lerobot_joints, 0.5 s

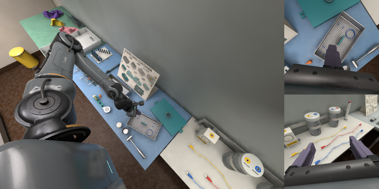R joints -55 8 -19 137 49 -7 165, 276 -325 280, 81 -48 -35, -43 -88 21, 94. L joints 67 76 -123 131 -14 -35 -104, 294 250 182, 34 -26 -90, -60 -80 0, 0. Torso joints 674. Base. Head 57 64. Camera 194 52 927, 25 37 -90, 84 -55 0
{"right_j1.pos": -54.5, "right_j2.pos": 7.7, "right_j3.pos": -19.1, "right_j4.pos": 136.7, "right_j5.pos": 49.2, "right_j6.pos": -7.1, "right_j7.pos": 165.3, "right_grip.pos": 100, "left_j1.pos": 66.7, "left_j2.pos": 75.8, "left_j3.pos": -122.7, "left_j4.pos": 131.5, "left_j5.pos": -14.4, "left_j6.pos": -35.4, "left_j7.pos": -104.4, "left_grip.pos": 0, "t1.pos": 674.1, "forward.pos": 0.0, "left.pos": 0.0, "turn_left.pos": 0.0, "pan.pos": 56.7, "tilt.pos": 63.5}

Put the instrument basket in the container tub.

{"right_j1.pos": -54.5, "right_j2.pos": 7.7, "right_j3.pos": -19.0, "right_j4.pos": 136.7, "right_j5.pos": 49.2, "right_j6.pos": -7.2, "right_j7.pos": 165.3, "right_grip.pos": 100, "left_j1.pos": 63.3, "left_j2.pos": 65.1, "left_j3.pos": -123.2, "left_j4.pos": 122.4, "left_j5.pos": -12.1, "left_j6.pos": -29.7, "left_j7.pos": -114.5, "left_grip.pos": 43, "t1.pos": 674.1, "forward.pos": 0.0, "left.pos": 0.0, "turn_left.pos": 0.0, "pan.pos": 56.6, "tilt.pos": 63.5}
